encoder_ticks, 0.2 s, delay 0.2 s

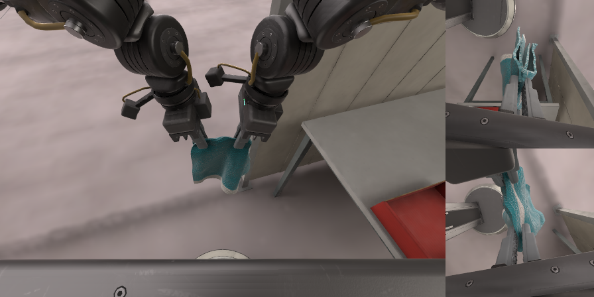R joints 114 17 -88 128 -69 18 117, 379 -36 1106, 0 23 -97, 100 1 0, 9. L joints 114 18 -88 128 -70 19 116, 378 46 1106, -1 -23 -97, 100 -1 -1, 8. Torso joints 755. Base. Head 0 55. Camera 122 1 1440, 57 0 -82, 0 -100 0
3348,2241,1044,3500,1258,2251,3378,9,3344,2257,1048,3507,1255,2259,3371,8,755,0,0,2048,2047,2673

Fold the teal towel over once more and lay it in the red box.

3349,2242,1045,3502,1258,2251,3380,6,3344,2255,1048,3508,1255,2259,3370,4,755,18,-2,1894,2047,2673
